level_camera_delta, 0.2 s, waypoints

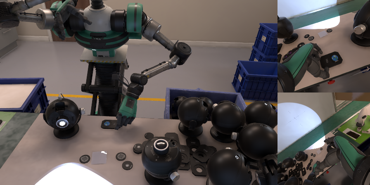R -239 242 831, 63 56 -53, -72 18 -66, 96, tips 15 -12 123, 21 106 124, 4 106 125, -13 107 122, -28 104 102. L -92 638 730, -43 90 2, 2 -1 100, 37, tips 15 -11 112, 15 -82 114, 6 -43 74, -10 -40 66, -22 -39 60. Camera 652, 1 54 84, 100 -1 0

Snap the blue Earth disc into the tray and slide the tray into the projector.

L501511505500500500501t500500500i500500500m500500500r500500500l500500500
